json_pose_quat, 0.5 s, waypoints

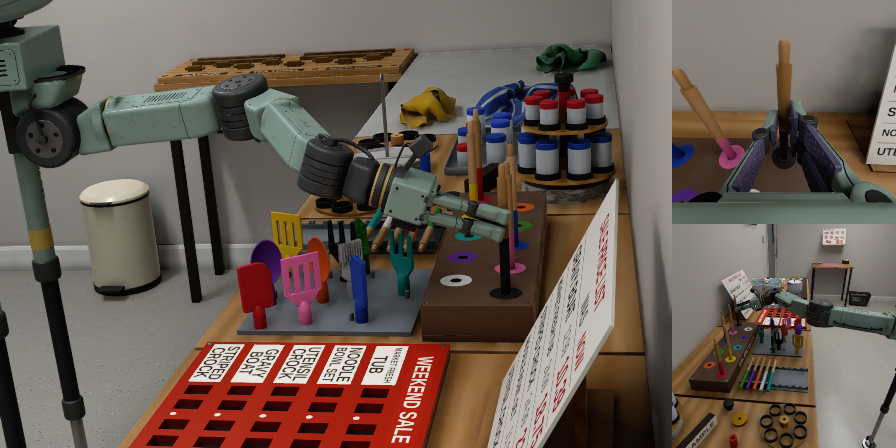R 980 -404 163, 94 -10 -33, -11 -99 0, 13. Base. Camera 948 -1878 655, -12 94 -31, 99 10 -8
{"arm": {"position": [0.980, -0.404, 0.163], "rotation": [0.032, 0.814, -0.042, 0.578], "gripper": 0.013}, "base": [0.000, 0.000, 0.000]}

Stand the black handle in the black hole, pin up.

{"arm": {"position": [0.980, -0.404, 0.140], "rotation": [0.031, 0.814, -0.043, 0.578], "gripper": 0.000}}
